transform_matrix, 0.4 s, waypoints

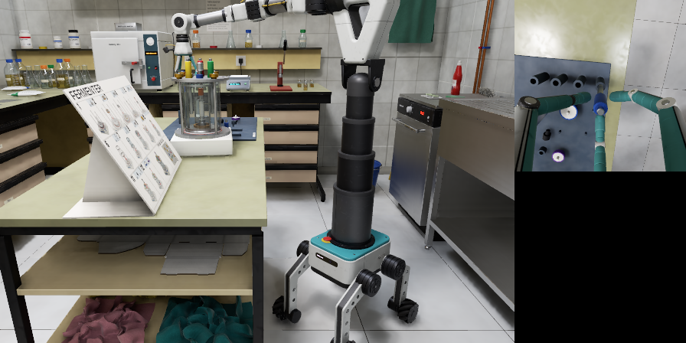R 273 -833 985, 0 0 -100, -91 -42 0, 32, tips 0 -22 199, 20 11 199, -20 11 200. Base. Camera 1223 870 1157, -61 -74 -30, -77 64 0
matrix: 0.424 -0.906 -0.005 0.273 -0.906 -0.424 0.000 -0.833 -0.002 0.004 -1.000 0.985; gripper: 0.032; thumb: 0.000 -0.022 0.199; index: 0.020 0.011 0.199; middle: -0.020 0.011 0.200
base: 0.000 0.000 0.000

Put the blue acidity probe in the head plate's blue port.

matrix: 0.423 -0.906 -0.003 0.272 -0.906 -0.423 0.000 -0.833 -0.001 0.003 -1.000 0.978; gripper: 0.030; thumb: 0.000 -0.020 0.199; index: 0.018 0.010 0.199; middle: -0.017 0.010 0.200
